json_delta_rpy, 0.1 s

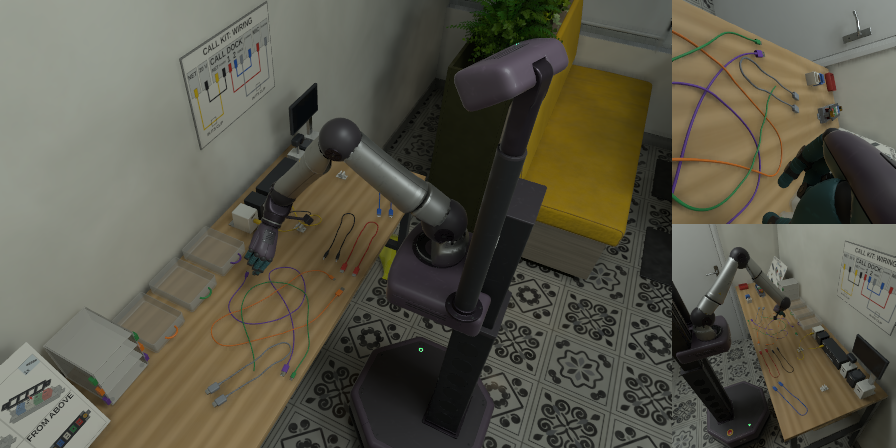R 538 195 935, 43 26 -87, -50 86 2, 14, tips 16 26 124, 15 68 125, 7 43 74, -10 41 66, -21 39 60. Base. Camera -118 947 2112, 32 -62 -72, -89 -46 0

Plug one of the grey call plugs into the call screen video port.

{"base": {"forward": -1.8, "left": 17.6, "turn_left": 0.0}}
